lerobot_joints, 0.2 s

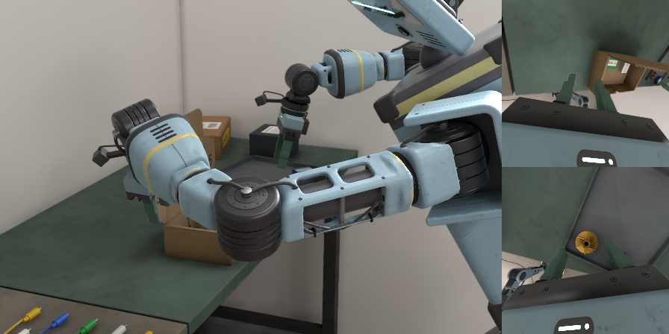R joints 126 64 -100 99 89 -70 10, 562 -365 83, 22 12 -97, 43 -90 -1, 70. L joints 106 42 -60 83 94 -88 38, 605 215 149, 6 -43 -90, -2 -90 43, 36. Torso joints 337. Base. Camera -55 1475 680, 34 -89 -30, -94 -35 -1
{"right_j1.pos": 126.2, "right_j2.pos": 64.1, "right_j3.pos": -99.7, "right_j4.pos": 99.1, "right_j5.pos": 89.0, "right_j6.pos": -69.5, "right_j7.pos": 9.9, "right_grip.pos": 64, "left_j1.pos": 106.5, "left_j2.pos": 41.9, "left_j3.pos": -60.4, "left_j4.pos": 83.0, "left_j5.pos": 94.0, "left_j6.pos": -88.5, "left_j7.pos": 37.9, "left_grip.pos": 33, "t1.pos": 336.8, "forward.pos": 0.0, "left.pos": 0.0, "turn_left.pos": 0.0}

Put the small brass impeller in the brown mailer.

{"right_j1.pos": 126.2, "right_j2.pos": 64.0, "right_j3.pos": -99.7, "right_j4.pos": 99.0, "right_j5.pos": 88.8, "right_j6.pos": -69.6, "right_j7.pos": 10.1, "right_grip.pos": 64, "left_j1.pos": 106.5, "left_j2.pos": 41.9, "left_j3.pos": -60.4, "left_j4.pos": 83.0, "left_j5.pos": 94.0, "left_j6.pos": -88.5, "left_j7.pos": 37.9, "left_grip.pos": 33, "t1.pos": 336.8, "forward.pos": 0.0, "left.pos": 0.0, "turn_left.pos": 0.0}
